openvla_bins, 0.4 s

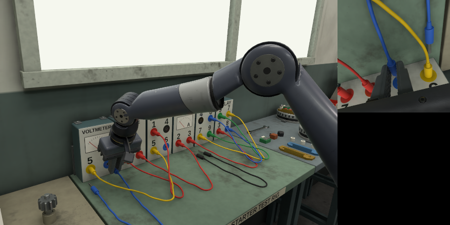R -162 166 759, -27 78 56, -79 15 -60, 13. Base. Camera 423, 3 -96 -28

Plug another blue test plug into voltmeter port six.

118 124 140 128 128 128 1 128 128 128
